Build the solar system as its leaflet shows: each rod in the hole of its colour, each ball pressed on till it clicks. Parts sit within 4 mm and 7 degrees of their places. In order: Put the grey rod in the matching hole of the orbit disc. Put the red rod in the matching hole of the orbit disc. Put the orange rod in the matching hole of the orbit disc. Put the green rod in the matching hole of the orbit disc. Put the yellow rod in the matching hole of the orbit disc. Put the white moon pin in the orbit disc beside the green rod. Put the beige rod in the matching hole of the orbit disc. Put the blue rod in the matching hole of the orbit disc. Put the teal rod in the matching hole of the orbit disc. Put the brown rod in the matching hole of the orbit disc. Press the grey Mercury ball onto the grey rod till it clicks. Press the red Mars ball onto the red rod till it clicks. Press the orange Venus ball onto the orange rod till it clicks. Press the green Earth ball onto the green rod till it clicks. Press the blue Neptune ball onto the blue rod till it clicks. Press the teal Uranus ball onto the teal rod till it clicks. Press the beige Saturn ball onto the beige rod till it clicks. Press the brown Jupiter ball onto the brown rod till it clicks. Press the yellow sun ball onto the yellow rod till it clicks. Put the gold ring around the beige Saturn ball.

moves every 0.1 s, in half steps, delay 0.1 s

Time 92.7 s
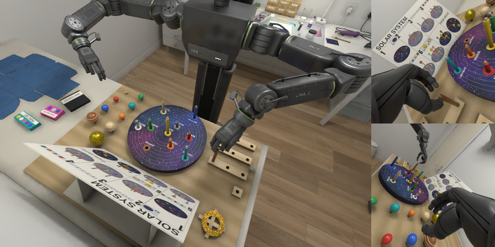C552 R418618400519595474555467423031t513518604i520560605m505561605r492534555l482533550e418583498 L535626326498600499578502562023t513478604i520443606m505443605r492467556l482467550e627572360

L502536501
L502546501
L502542501
L502526501
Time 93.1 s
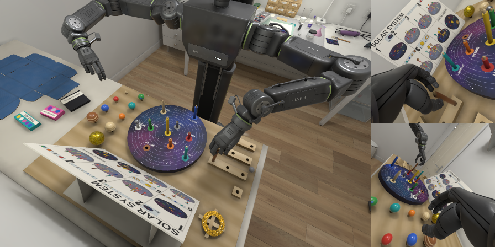C552 R418618400519595474555468423031t513518604i520560605m505561605r492534555l482533550e418583498 L535632326499600499578502562023t513478604i520443606m505443605r492467556l482467550e626574360

hold
L501502503
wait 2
Lt501494501i498506500m498506501
Lt501491500m498507501
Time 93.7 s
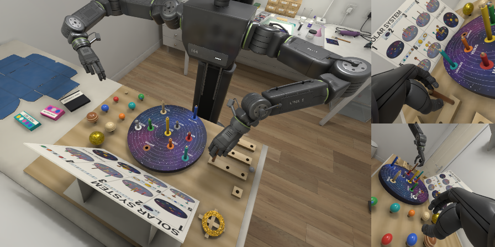C552 R418618400519595474555468423031t513518604i520560605m505561605r492534555l482533550e418583498 L535634326498600499578502562023t513478604i520443606m505443605r492467556l482467550e626575359

Li498507500m499508500
Li499505500
hold
Lm500503499
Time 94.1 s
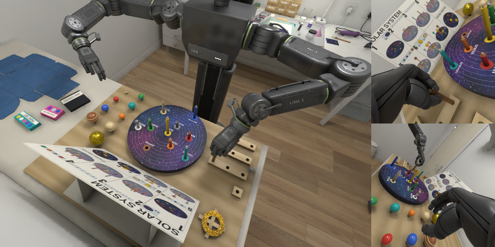C552 R418618400519595474555468423031t513518604i520560605m505561605r492534555l482533550e418583498 L535634326498600499578502562008t514470604i518450606m503450605r492467556l482467550e626575359

Lt499497500i500502499m500504499
Lt499496500i501503498m500505499
Lt499494499m500505499
Lt499493499
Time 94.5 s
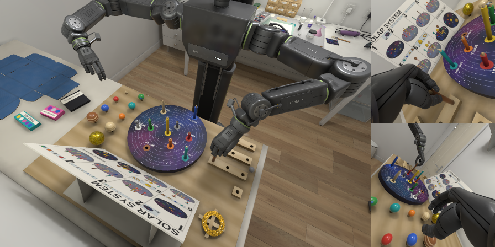C552 R418618400519595474555468423031t513518604i520560605m505561605r492534555l482533550e418583498 L535634326498600499578502562006t513471605i518452605m503452605r492467556l482467550e626575359

Lt499492498
hold
hold
L502484501
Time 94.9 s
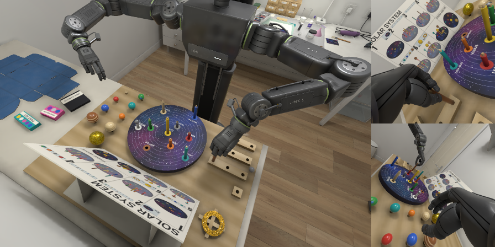C552 R418618400519595474555468423031t513518604i520560605m505561605r492534555l482533550e418583498 L535634326498600499578502562004t513469605i519453604m503452606r492467556l482467550e626575359

L502468501
L502448501
L502434501
L502412501e505468507
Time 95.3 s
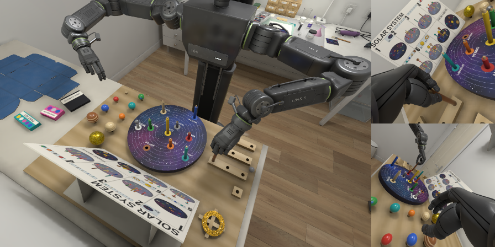C552 R418618400519595474555468423031t513518604i520560605m505561605r492534555l482533550e418583498 L535630326498600499578502562004t513469605i519453604m503452606r492467556l482467550e626574360

L502392501e501460507
L499378502e495454506
L491376504
L463394510500504500500
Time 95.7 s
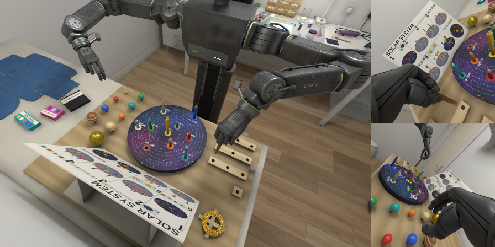C552 R418618400519595474555468423031t513518604i520560605m505561605r492534555l482533550e418583498 L535613326498600499578502563004t513469605i519453604m503452606r492467556l482467550e627568361

L432422514500506500500
L400464518500508500500
L385494521500510500500
L377514524500510500500e392476464
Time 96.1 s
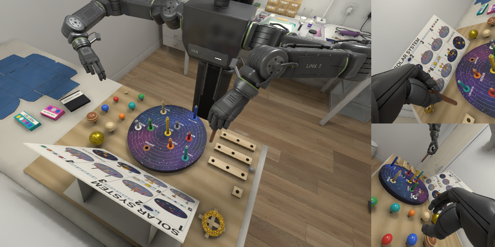C552 R418618400519595474555468423031t513518604i520560605m505561605r492534555l482533550e418583498 L525598328498600499580502560004t513469605i519453604m503452606r492467556l482467550e618561358

L377522524499510502500e388482468
L377524524499510502500e382488475
L377524524499510502500e384498480
L377524524499510502500e380502487
